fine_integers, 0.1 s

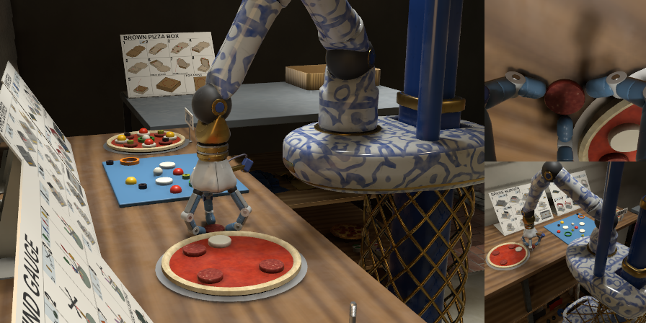R 453 206 3, 0 -1 -100, 8 100 -1, 46, tips 0 -30 133, 27 16 133, -27 15 133. Base. Camera 743 1281 459, -30 -91 -27, -95 31 -1
45331,20603,284,1206,31373,-137,4554,0,-2992,13295,2696,1571,13334,-2713,1535,13323,0,0,0

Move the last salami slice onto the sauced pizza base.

45332,20610,298,1205,31373,-137,2087,0,-2163,13300,1849,1072,13319,-1713,1035,13223,-4,0,0
